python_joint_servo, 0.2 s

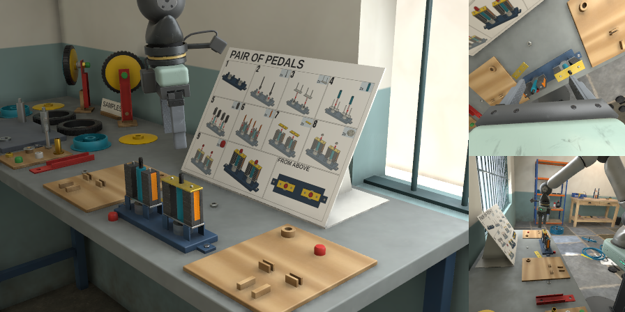R joints 32 28 9 102 -5 47 5, 515 -217 929, 5 -1 -100, -44 -90 -1, 90. Torso joints 483. Camera -55 -1015 1196, 63 71 -30, 75 -67 -1
arm.servo_j([0.553, 0.486, 0.154, 1.782, -0.084, 0.828, 0.091])
arm.gripper.move(0.090)
torso.move(0.483)

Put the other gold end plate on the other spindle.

arm.servo_j([0.428, 0.548, 0.088, 1.673, 0.000, 0.991, 0.462])
